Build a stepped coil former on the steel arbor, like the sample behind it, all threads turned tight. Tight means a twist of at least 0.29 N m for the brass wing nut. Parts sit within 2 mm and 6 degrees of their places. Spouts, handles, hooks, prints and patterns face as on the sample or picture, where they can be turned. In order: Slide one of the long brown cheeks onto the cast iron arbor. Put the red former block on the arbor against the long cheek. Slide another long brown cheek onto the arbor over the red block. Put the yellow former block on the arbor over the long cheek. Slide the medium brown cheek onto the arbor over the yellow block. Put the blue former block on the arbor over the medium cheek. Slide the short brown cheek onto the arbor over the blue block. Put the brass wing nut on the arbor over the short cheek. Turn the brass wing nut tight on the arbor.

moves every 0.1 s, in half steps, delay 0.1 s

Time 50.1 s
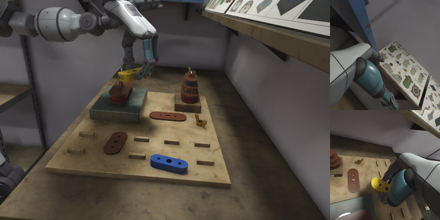C526 R482543402496600501580504440030t521531653i529581654m506581654e463455308 L481510481569493428434534433119t521513652i530370654m506370654e317533523

R474482547502462500500
R472490551501462502500
R471494553501464502500e505488522
R473496553502464500500e505492522
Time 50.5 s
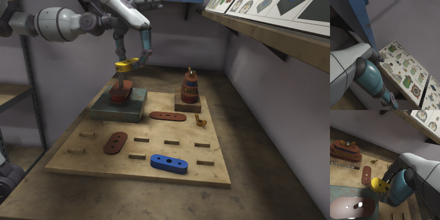C526 R477540412495600500593505464030t521531653i529581654m506581654e464452312 L481510481569493428434534433119t521513652i530370654m506370654e317533523

R473498553504464501500e503510515
R471502553504464501500e503514513
R474500547502466500500
R478500540502472500500
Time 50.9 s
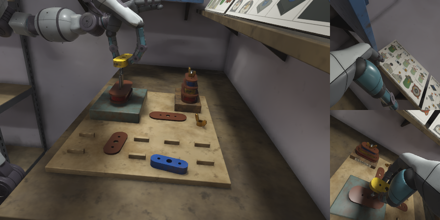C526 R471540423495600500599505489030t521531653i529581654m506581654e465453317 L481509481569493428434534433119t521513652i530370654m506370654e317533523

R486512523501484502500
R494520509
R500516502500498500500
R500506500
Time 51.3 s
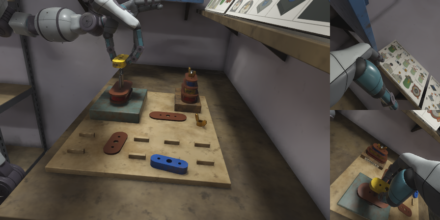C526 R469543427494600500600506496030t521531653i529581654m506581654e466455318 L481510481569493428434534433119t521513652i530370654m506370654e317533523

hold
hold
R500504500
R500508500500502500500
R500514500
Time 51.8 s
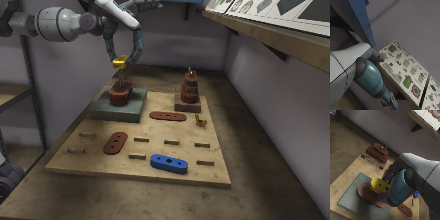C526 R469544426494600500600506497030t521531653i529581654m506581654e465456318 L481509481569493428434534433119t521513652i530370654m506370654e317533523

R500514500
R500510500
hold
hold
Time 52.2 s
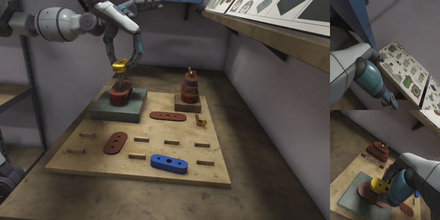C526 R469546427494600500600506496030t521531653i529581654m506581654e465457318 L481510481569493428434534433119t521513652i530370654m506370654e317533523

hold
R500510500
R500520500e501506506
R500528500
R500528500
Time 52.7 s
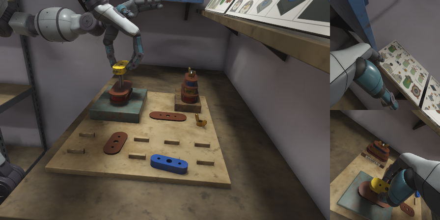C526 R469549426494600500600506496030t521531653i529581654m506581654e466458319 L481510481569493428434534433119t521513652i530370654m506370654e317533523

R500534500
R500536500t502537487i500476492
R500540500e498520508
R500540500t501528491i500482494m500490496
